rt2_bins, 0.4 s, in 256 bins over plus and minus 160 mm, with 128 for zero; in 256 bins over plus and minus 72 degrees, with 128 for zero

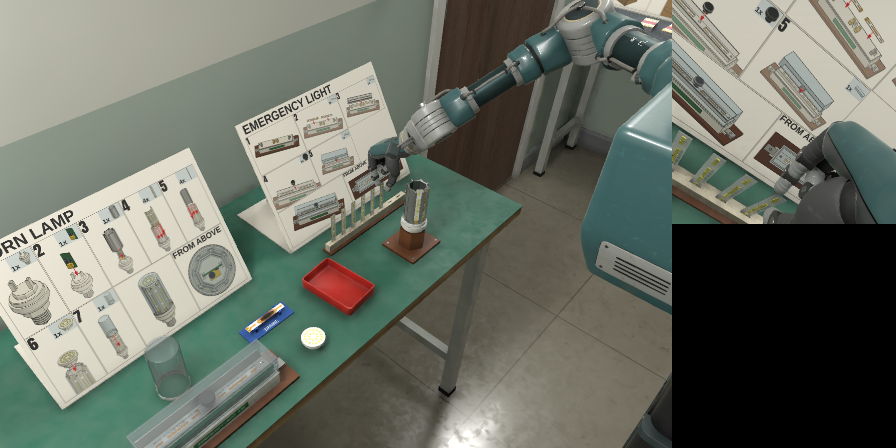R 618 -146 95, 0 1 -100, 100 0 0, 5, tips 15 33 124, 15 61 126, 6 44 75, -10 40 66, -21 39 59. Base. Camera -30 674 874, 53 -54 -66, -72 -70 0

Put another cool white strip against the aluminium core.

0 128 128 128 128 128 128 255 128 132 128 129 123 128 128 128 128 128 128 128 128 128 128 128 128 128
